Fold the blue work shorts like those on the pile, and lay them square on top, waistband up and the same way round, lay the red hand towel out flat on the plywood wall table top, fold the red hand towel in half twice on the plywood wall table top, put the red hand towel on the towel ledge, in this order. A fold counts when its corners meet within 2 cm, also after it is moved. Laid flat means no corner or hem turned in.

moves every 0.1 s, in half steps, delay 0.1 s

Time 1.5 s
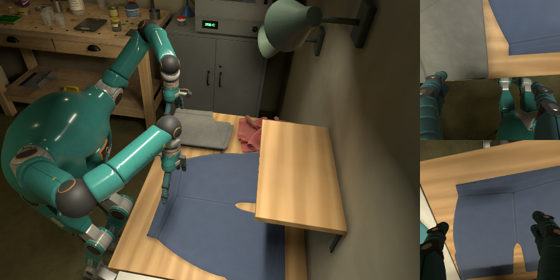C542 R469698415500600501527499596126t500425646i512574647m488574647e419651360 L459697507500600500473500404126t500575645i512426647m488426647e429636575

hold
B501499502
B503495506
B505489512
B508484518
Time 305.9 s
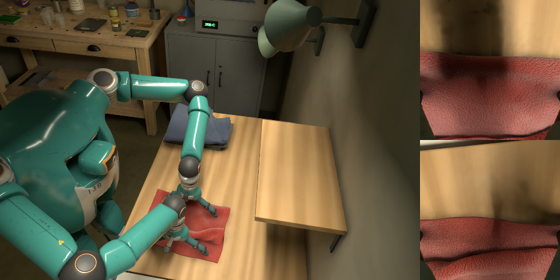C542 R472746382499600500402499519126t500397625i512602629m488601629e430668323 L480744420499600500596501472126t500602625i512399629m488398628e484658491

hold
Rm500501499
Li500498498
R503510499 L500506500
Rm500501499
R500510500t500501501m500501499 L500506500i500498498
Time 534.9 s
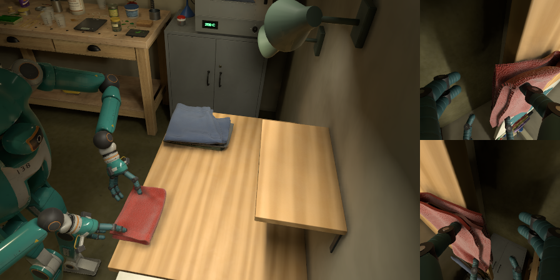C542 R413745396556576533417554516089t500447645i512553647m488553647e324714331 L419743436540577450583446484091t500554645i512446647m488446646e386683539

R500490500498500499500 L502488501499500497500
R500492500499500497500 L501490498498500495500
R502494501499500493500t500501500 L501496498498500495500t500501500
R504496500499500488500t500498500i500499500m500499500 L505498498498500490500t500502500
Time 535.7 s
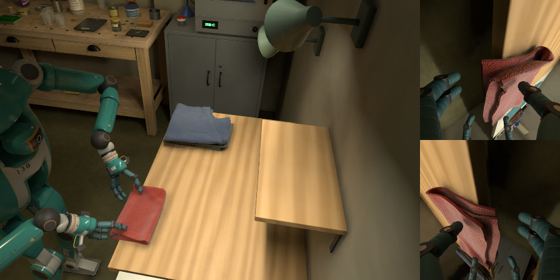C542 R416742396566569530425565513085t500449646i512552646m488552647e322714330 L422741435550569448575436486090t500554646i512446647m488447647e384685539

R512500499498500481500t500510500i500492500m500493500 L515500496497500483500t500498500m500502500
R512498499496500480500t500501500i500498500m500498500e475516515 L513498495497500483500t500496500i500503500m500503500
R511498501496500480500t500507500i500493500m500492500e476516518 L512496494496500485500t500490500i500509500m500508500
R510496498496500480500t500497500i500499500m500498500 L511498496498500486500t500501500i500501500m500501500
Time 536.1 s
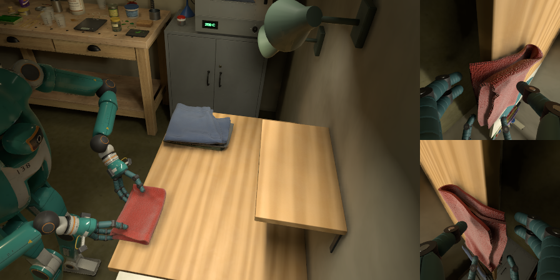C542 R419742396575559529436576511075t500454646i512546647m488547647e318717332 L426740434558561446566426488083t500550646i512450647m488450647e382689539

R507498499496500480500t500501500i500496500m500496500 L511498496498500486500t500492500i500508500m500508500
R507498499497500483500t500512499i500488499m500489499 L509500495497500488500t500503500i500501500m500501500
R505498498498500486500t500503500i500497500m500496500 L505498498498500490500t500498500i500504500m500504500
R505498498498500486500t500502500i500498500m500498500 L507496499498500490500t500490499i500510499m500510499e487516500
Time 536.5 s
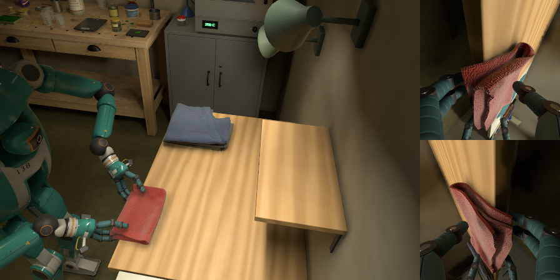C542 R421741395582549528447584509061t500460646i512538646m488539646e313719335 L428740433564554445559420489073t500546646i512456647m488455647e379693539

R504498500497502488500t500499500i500501500m500501500 L505498498498500490500t500501500i500501500m500501500
R503498499498502490500 L503498499499500493500t500495499i500506500m500506500
R502496501498500490500t500503500i500498500m500497500 L503496499499500493500t500501500i500499500m500499500
R500498500499500493500t500505500i500496500m500496500 L500498500498500495500
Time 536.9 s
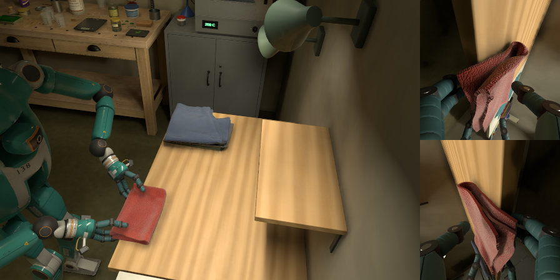C542 R422740395587541526455589508061t500461646i512538646m488539646e309721338 L429738433567549445553416490063t500541646i512461647m488461647e376696539

R498498499500500496500t500503500i500497500m500497500 L499498502499500497500i500501500m500501500
R497496501t500505499i500496500m500496500 L500494500t500496500i500504500m500504500
R499494502t500512498i500491499m500491499 L500494500t500497500i500503500m500503500
R499494502t500502500i500498500m500498500 L497494501t500495500i500504500m500504500
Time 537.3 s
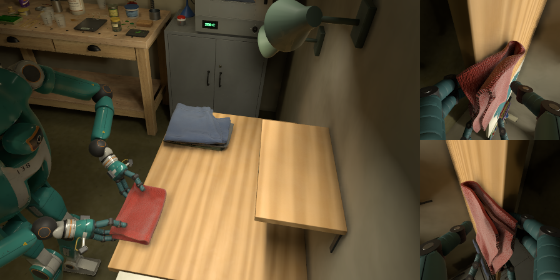C542 R421739395588540526457590508052t500465645i512535647m488535647e308721338 L429738433568548444552415490061t500540646i512462647m488462647e376696539

R497494501t500509499i500493499m500493499 L497494501t500487498i500510499m500510499
Rt500496501i500500501m500501500 Lt500496500i500503500m500503500
Ri500501500 Lt500502500i500498500m500499500
hold
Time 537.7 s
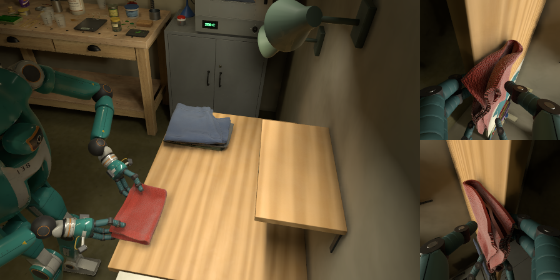C542 R421738395588540526457590508045t500469645i512531647m488531646e308721338 L429737433568548444552415490049t500533645i512467646m488467647e376696539

Ri500501500
hold
Rt500501500 Lt500499500i500501500m500501500
Rt500504499i500497500m500498500 L498498499t500495500i500503500m500503500
R498498499t500503500 Lt500497500
R498496499t500503500 L497498501t500497500
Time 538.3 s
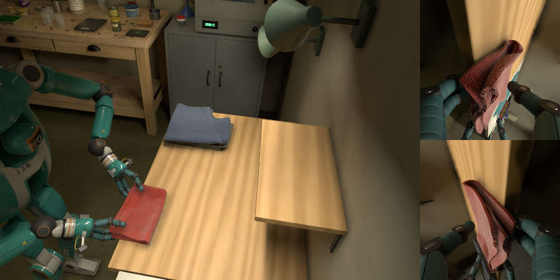C542 R421738395588540526457590508046t500468645i512532647m488532646e308721338 L428737433568548444552415490054t500535646i512465646m488465647e376696539

Rt500507499i500495499m500494500 L499498502t500493498i500506499m500507499
Rt500501500i500499500m500499500 Lt500498500i500501500m500502500
Rt500498500 Lt500501500i500501500
Rt500499501m500501501 Lt500501501m500500501
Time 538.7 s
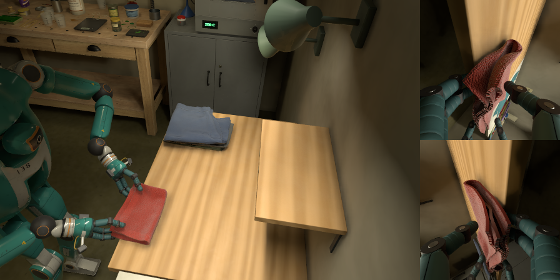C542 R421738395588540526457590508037t500474645i512528646m488528646e308721337 L428736433568548444552415490043t500530645i512469646m488470646e376695539

R499500502i500498500m500499500 L498500499t500497500i500502500m500503500
R497500501t500503500i500496500m500496500 Lt500497500i500503500
Ri500498500m500498500 Li500502500
Rt500507498i500495499m500495499 L497500501t500493499i500506500m500506499
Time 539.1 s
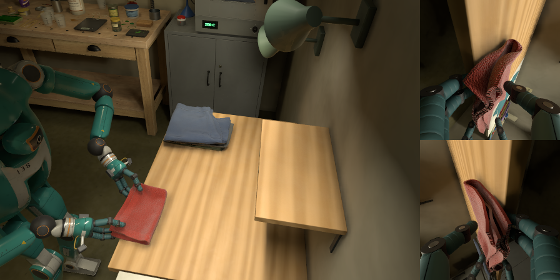C542 R421738395588540526457590508037t500473645i512526646m488527646e308721337 L428736433568548445552415490041t500529645i512471646m488471647e376695539

Rt500502500i500499500m500499500 Lt500498500i500501500m500501500
Rt500505499i500496499m500496499 Lt500495499i500504499m500504499
R497500501t500507498i500493499m500494499 Lt500500501i500501500m500501500
R497502501m500493499 Lt500495499i500504499m500504499
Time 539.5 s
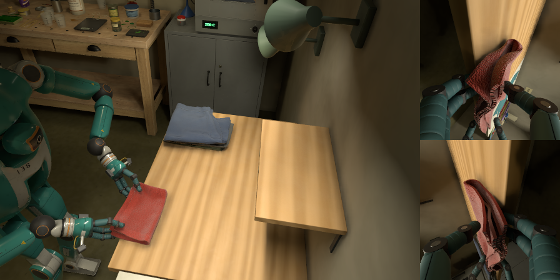C542 R420738395588540526457590508029t500478645i512524646m488524646e308721337 L428736433568548445552415490034t500525645i512474646m488474646e376695539

Rt500509497i500492498m500492498 L498502499t500491498i500507499m500508499
R498504499t500508498i500492498m500492498 L497504501t500488496i500509498m500510498
R497504501t500507499 L497504501t500495498i500505499m500505499
R497504501t500506499i500495499m500494499 L497502501t500500501i500503500m500501500
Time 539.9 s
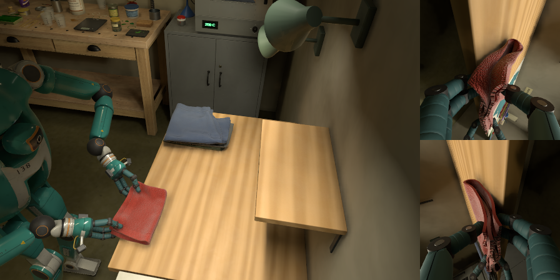C542 R420738395588540526457590508012t500487642i512516644m488516644e307721338 L427737433568548444552415490019t500516643i512480645m488481645e375696540

R498504499i500495499 L497504501t500501502m500501501
R498504499t500506498i500494499m500494499 Lt500500501
L497504501t500498500i500502500m500503500
R499502502t500507498i500494499m500494499 L498504499t500497499i500503500m500503499
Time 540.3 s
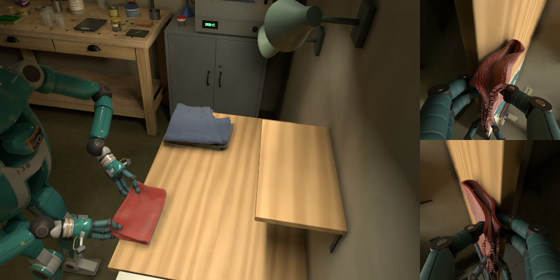C542 R420739395588540526457590508010t500487643i512515645m488515645e307721338 L427737433568548444552415490019t500517644i512481645m488481646e375696540

Ri500493498m500494498 Lm500503499
Lt500497499i500503500m500503499
Rt500506498i500494498m500494498 L499500502m500503499
R500500500t500505499i500495499m500495499 Lt500498500m500502500
Rt500504499i500496499m500496499 Lm500503500
Rt500507498i500493498m500494498 Lt500497500
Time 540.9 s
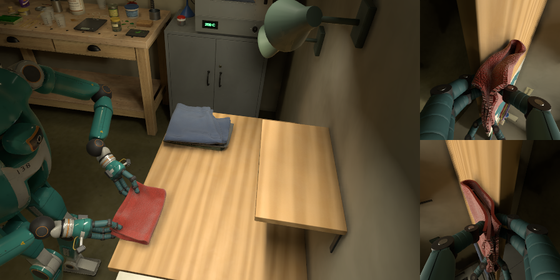C542 R419739396588540526457590508010t500488644i512515646m488515646e307721338 L427738433568548444552415490015t500515644i512483646m488483646e375696540

Rt500509496i500491497m500492497 Li500503499m500504499
Lt500496499m500504499
Rm500491497 Lt500496499i500504499
Lm500505498
Lt500497499i500503500m500503499
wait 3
R503492499 L503492499
R504482497 L507482499
R506476496 L510476498m500504499
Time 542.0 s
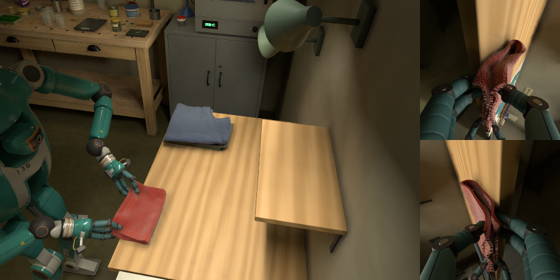C542 R420738396588539526457590508009t500488644i512514646m488514646e308721337 L427736433568548445552415490013t500514644i512484646m488484646e376695540

R509474495 L512474499i500503499
R512468497e519496493 L513468500t500496499
R517464497499500497500e520496494 L516464499499500497500i500504499
R520462496e526492492 L521460497500500496500m500504499
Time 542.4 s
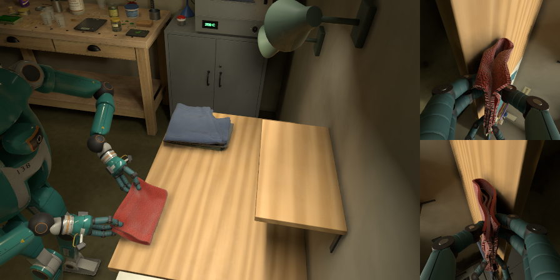C542 R422732395588539526457590508009t500488644i512514646m488514646e311720336 L429731433568548444552415490013t500514644i512484646m488484646e378692540

R525456494500500496500e531488490 L527458495500500496500t500495499i500504499
R528454493498500495500e534488489 L529454494500500496500t500495498i500504499m500505499
R530452492498500495500e536488490 L531452495498500495500t500494498i500505499
R532450493498500495500e537486491 L531450495498500495500m500506499
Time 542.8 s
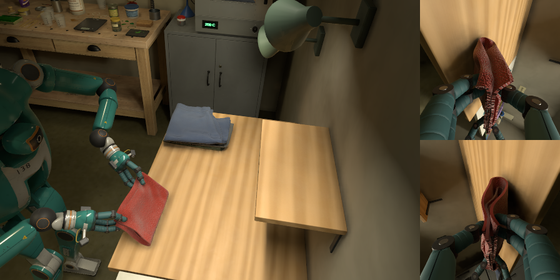C542 R427723394589537526460591507009t500488644i512514646m488514646e317718334 L434722432569545444549413491012t500514645i512485646m488485646e383687539

R532448493499500493500e537484491 L532450493498500495500t500493497m500506498
R529452494498500495500e537484493 L532452493499500493500i500505498
R529452494498500495500 L531452495t500492497i500506498m500506498
R529448494499500493500 L530448497500500496500
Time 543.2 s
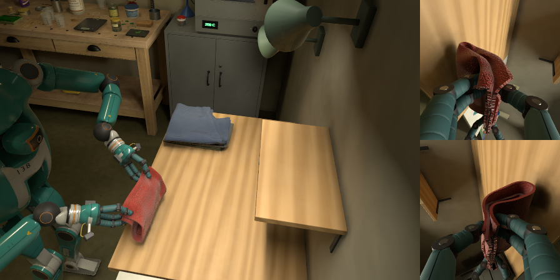C542 R434712392591534526464593506009t500488644i512514646m488514646e326715332 L441711431571542444545411492011t500514645i512486646m488486646e387682538

R528448493 L529448496500500496500
R527448495499500497500 L527448495500500496500t500492497
R527448495499500497500 L527448495i500506498m500506498
R525448494499500497500e535478497 L527448495499500497500t500491497
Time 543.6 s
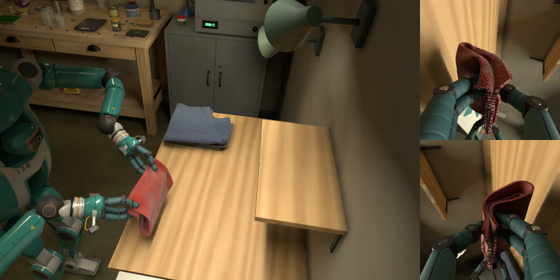C542 R441699391592530526467594506009t500488644i512514646m488514646e336708330 L448698430573539444542410492011t500514645i512486646m488486646e392672537

R524446496 L524446496m500507498
R524444496499500497500 L524446496499500497500i500507498
R522446495500500496500 L524446496499500497500t500491496
R522446495 L522448495499500497500t500490496i500508498
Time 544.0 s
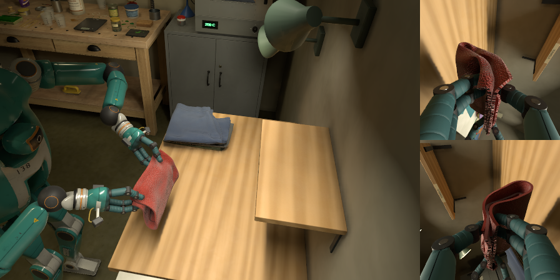C542 R446689390592529525469595505009t500487644i512514646m488514646e343704329 L453687429573538443541409492010t500513645i512486646m488486646e395667536

R522444495e534472498 L522446495m500508497
R522444495499500497500 L521444497499500497500i500508497
R522446495 L523444498t500489495
R520446494499500497500 L523446498501500498500i500508497m500509497
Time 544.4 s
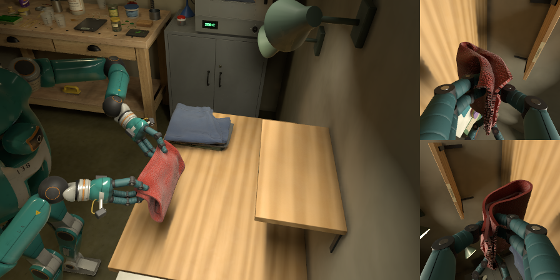C542 R451675389593527526471595505009t500487644i512514646m488514646e352695329 L459674428574536443539408493010t500513645i512487646m488487646e398657534

R520444494499500497500 L522446495499500497500
R522446495499500497500 L521446497499500497500t500488495i500509497
R522446495499500497500e529470505 L521444497
R520446496t500510496 L521446497501500498500
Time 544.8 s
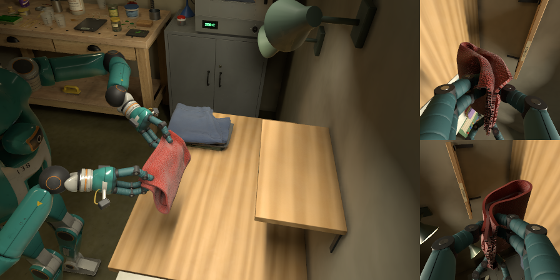C542 R456663388593526525472596505009t500487644i512514646m488514646e359687329 L464662427575535443537408493010t500513645i512487646m488487646e400649532

R520446496499500497500 L521446497499500497500
R522444495 L521446497499500497500
R522444495 L521446497
R520444494501500498500 L521444497501500498500
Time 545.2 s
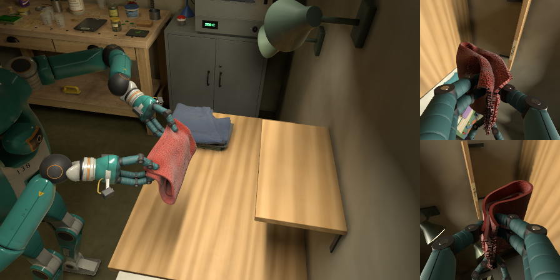C542 R461652388594525525474596504009t500487644i512514646m488514646e363681329 L468651426575533443536407493009t500513645i512487646m488487646e401644530

R520446496e524468509 L521444497499500497500
R520446496499500497500 L521446497
R520446496 L521448497
R518444495 L518446495
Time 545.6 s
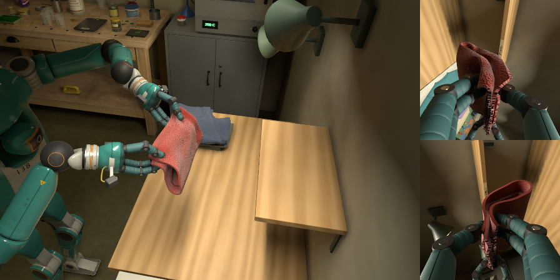C542 R465640387594524526475597505009t500487644i512514646m488514646e369673331 L473639425575532443535407494009t500513645i512487646m488487646e402638527

R516452494499500497500 L517452497501500498500
R515458496 L516458499
R512462497 L514462498499500497500
R510464498 L512466499
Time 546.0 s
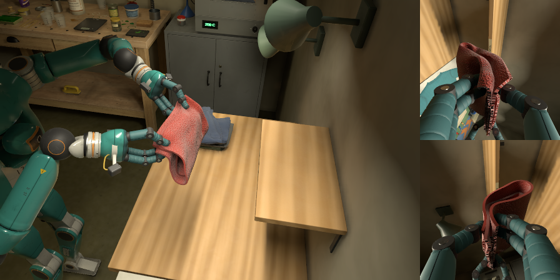C542 R469628386594522526476597504009t500487644i512514646m488514646e373663333 L477627424576532443534406493009t500513645i512487646m488487646e403631523

R510470498 L510470498
R508476497e508488511 L507474499
R505480498 L507480499
hold
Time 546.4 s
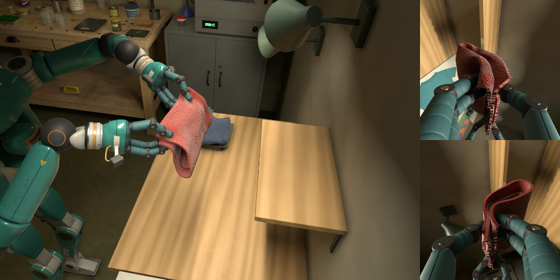C542 R471623385594522525476597504009t500487644i512514646m488514646e375659334 L479621424576531443534406494009t500513645i512487646m488487646e403629521

R502496501
R500500500
hold
hold
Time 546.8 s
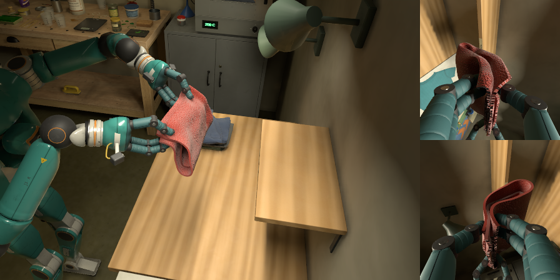C542 R472621385594522525476597504009t500487644i512514646m488514646e375659335 L479620424576531443534406494009t500513645i512487646m488487646e403628521

hold
hold
hold
hold
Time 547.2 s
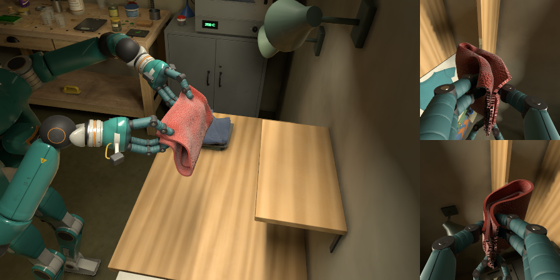C542 R472621385594522525476597504009t500487644i512514646m488514646e375659335 L479620424576531443534406494009t500513645i512487646m488487646e403629521

hold
B501500500
B508500500
B520500500
B534500501
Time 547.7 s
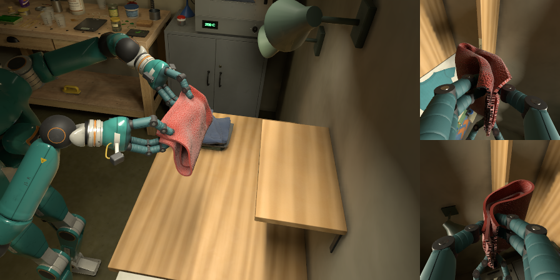C542 R472621385594522525476597504009t500487644i512514646m488514646e376659334 L480620424576531443533406494009t500513645i512487646m488487646e404629521

R512508497500500500500 B547500501
B555500501
B559500500
B558499500
